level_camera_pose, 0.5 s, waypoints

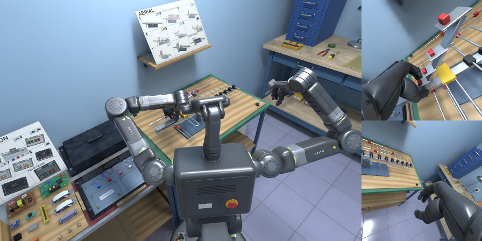R 426 615 818, 0 99 10, 4 -10 99, 28, tips 15 25 124, 24 68 125, 7 68 125, -10 40 66, -21 39 60. L -86 780 919, 1 100 1, 64 0 -77, 21, tips 15 -26 125, 24 -61 126, 7 -62 125, -10 -43 56, -22 -42 51. Base. Camera 1739, -4 66 75, 100 6 0
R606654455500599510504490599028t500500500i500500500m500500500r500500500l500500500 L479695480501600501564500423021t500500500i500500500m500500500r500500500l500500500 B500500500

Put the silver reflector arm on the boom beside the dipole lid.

Rt500500499l500500501 L478696480501600502564501423006t503477493i498511497m499509497r500501500l501501501
